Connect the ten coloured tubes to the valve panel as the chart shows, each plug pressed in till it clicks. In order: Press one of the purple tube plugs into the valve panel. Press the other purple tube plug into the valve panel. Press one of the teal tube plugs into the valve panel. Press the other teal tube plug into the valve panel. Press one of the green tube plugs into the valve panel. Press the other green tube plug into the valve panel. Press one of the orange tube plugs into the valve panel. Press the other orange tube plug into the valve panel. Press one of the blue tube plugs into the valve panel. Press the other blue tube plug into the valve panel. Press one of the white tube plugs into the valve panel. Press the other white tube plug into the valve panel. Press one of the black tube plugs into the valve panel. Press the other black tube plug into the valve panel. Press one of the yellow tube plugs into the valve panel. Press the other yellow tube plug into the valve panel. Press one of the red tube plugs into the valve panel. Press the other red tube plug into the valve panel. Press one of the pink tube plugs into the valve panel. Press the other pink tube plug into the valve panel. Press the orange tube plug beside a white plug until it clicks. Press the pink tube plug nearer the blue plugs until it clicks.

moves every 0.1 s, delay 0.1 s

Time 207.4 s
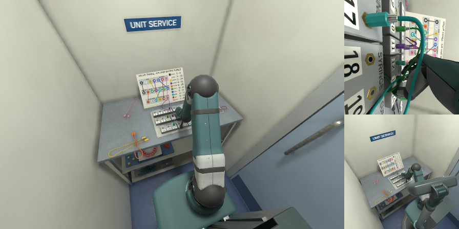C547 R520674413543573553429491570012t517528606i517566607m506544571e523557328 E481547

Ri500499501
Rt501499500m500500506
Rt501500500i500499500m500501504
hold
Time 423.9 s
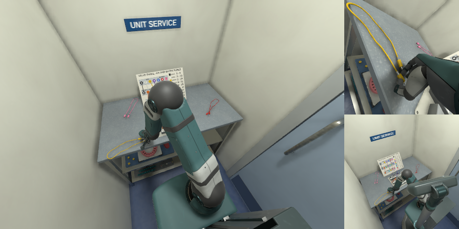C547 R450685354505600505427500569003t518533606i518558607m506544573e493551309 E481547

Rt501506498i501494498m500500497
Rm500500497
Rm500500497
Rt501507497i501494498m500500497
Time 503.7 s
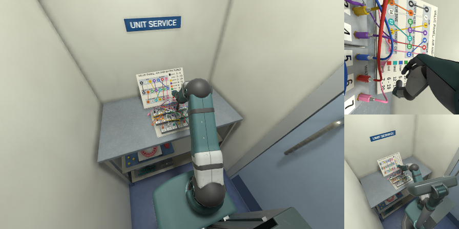C547 R512656448541567562428482567012t518528607i517566608m506544575e521563334 E481547

R497484500514499499500
R498484500514499499500
R498485499514499499500
R498484498514499499500
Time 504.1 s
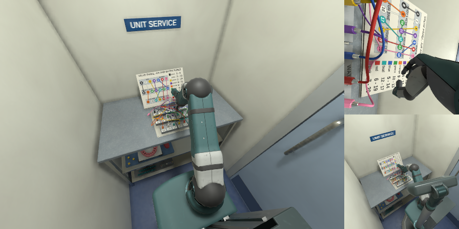C547 R511648449540552575426469560012t518528607i517566608m506544575e521562333 E481547

R498485496514499499500
R499485496514499499500
R499487496512500499500
R499489497510500499500
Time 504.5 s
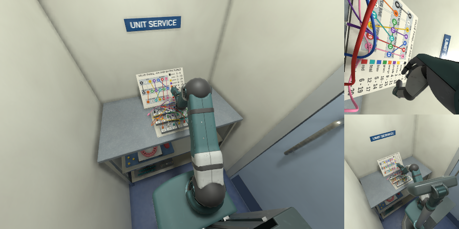C547 R510641448540536584425459552012t518528607i517566608m506544575e520562333 E481547

R499494498506500499500
hold
hold
R508500506500501500500
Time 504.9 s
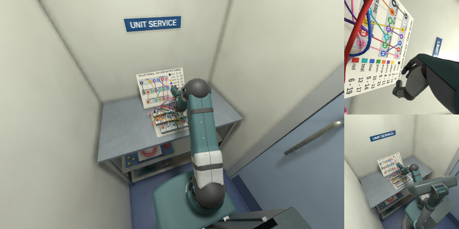C547 R510638447540528588425455548012t518528607i517566608m506544575e520563334 E481547

R516500512500503500500
R521500516500504500500
R522500516500504500500
R520500515500503500500
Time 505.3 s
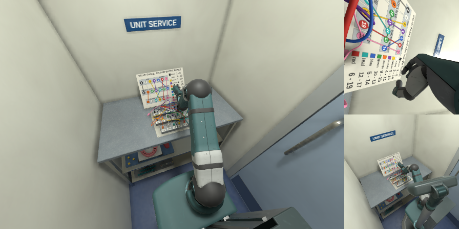C547 R515638451542527586426455551012t518528607i517566608m506544575e522565335 E481547

R518500513500503500500
R511500508
hold
hold
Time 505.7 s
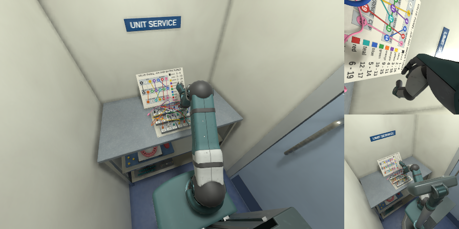C547 R522638457546527585428455553012t518528607i517566608m506544575e524567338 E481547

hold
R500485500t500499500i500501500
R498469499500500501500t500497500i500503500
R489456492496498504500
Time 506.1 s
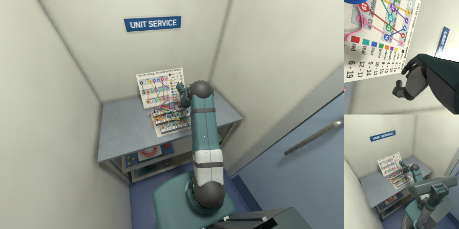C547 R522636456546527585428455553012t518528607i517566608m506544575e524566336 E481547

R477453486490497509500
R462465478483495514500
R450482471478494518500
R444493469475495519500
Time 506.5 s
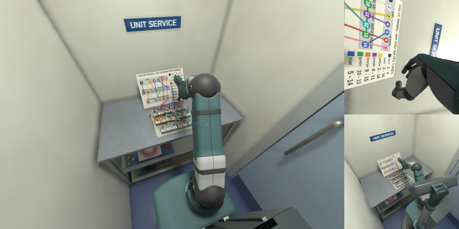C547 R513620451538543582431454556016t518525607i517569608m506544575e523552324 E481547

R442495470474496518500
R442497469473498517500
R441497469473500516500
R441497470473501514500
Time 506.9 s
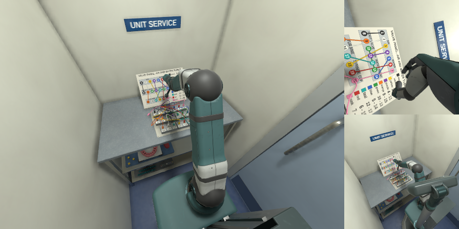C547 R489619437518577561439460569016t518525607i517569608m506544575e518545312 E481547

R440497471472502512500
R440499470472504510500
R441503470473505508500
R448518474477505505500
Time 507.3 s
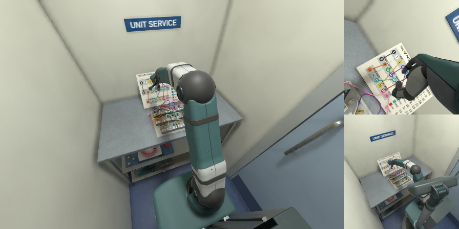C547 R465618424504596526447480583016t518525607i517569608m506544575e512545310 E481547

R458536480482504503500
R475553488490503502500
R490563495496501501500
R498567498
